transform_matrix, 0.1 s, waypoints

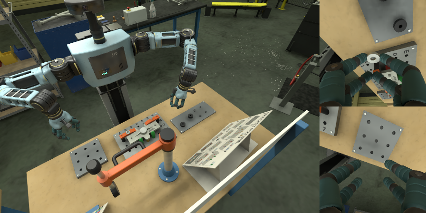R 318 -330 216, 0 0 -100, 38 -93 0, 40, tips 19 -28 131, 19 28 131, -19 28 131, -19 -28 130. L 413 234 139, -12 -31 -94, 94 -35 0, 19, tips 19 18 131, 19 -17 131, -19 -8 129, -19 7 128. Base. Camera 939 -170 862, -58 33 -74, 54 84 -5
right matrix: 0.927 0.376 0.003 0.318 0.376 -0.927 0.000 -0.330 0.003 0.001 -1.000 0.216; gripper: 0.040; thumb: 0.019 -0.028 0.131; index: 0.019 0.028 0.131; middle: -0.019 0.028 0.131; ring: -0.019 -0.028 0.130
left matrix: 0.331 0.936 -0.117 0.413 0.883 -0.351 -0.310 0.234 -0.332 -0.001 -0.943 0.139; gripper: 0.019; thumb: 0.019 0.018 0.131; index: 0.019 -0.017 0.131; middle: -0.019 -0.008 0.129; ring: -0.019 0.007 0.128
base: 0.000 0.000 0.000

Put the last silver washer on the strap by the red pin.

right matrix: 0.927 0.376 0.003 0.318 0.376 -0.927 0.001 -0.330 0.003 0.000 -1.000 0.216; gripper: 0.041; thumb: 0.019 -0.029 0.130; index: 0.019 0.029 0.131; middle: -0.019 0.029 0.131
left matrix: 0.306 0.946 -0.111 0.399 0.889 -0.325 -0.322 0.139 -0.341 0.000 -0.940 0.138; gripper: 0.004; thumb: 0.019 0.012 0.129; index: 0.019 -0.006 0.127; middle: -0.019 -0.006 0.128; ring: -0.019 0.006 0.128
base: 0.001 -0.001 0.000
